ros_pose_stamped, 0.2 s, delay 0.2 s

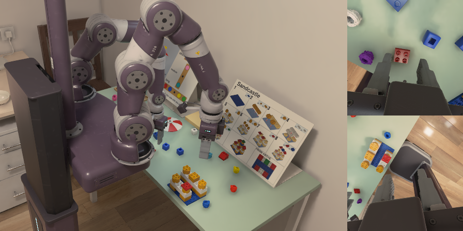R 268 -282 321, -1 0 -100, -72 -69 1, 42. L 359 113 64, 0 0 -100, 46 -89 0, 44. Base. Camera -396 -916 1057, 53 64 -56, 80 -60 7
right_pose: {position: {x: 0.2682, y: -0.2823, z: 0.3209}, orientation: {x: 0.920, y: -0.393, z: -0.005, w: 0.002}}
right_gripper: {position: 0.0416}
left_pose: {position: {x: 0.3592, y: 0.1127, z: 0.0639}, orientation: {x: 0.972, y: 0.235, z: 0.002, w: 0.000}}
left_gripper: {position: 0.0443}
base: {forward: 0.0000, left: 0.0000, turn_left: 0.000}

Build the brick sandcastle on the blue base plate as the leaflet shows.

right_pose: {position: {x: 0.2682, y: -0.2824, z: 0.3208}, orientation: {x: 0.920, y: -0.393, z: -0.005, w: 0.002}}
left_pose: {position: {x: 0.3446, y: 0.1108, z: 0.0505}, orientation: {x: 0.971, y: 0.240, z: 0.006, w: 0.002}}
base: {forward: 0.0001, left: 0.0000, turn_left: 0.001}
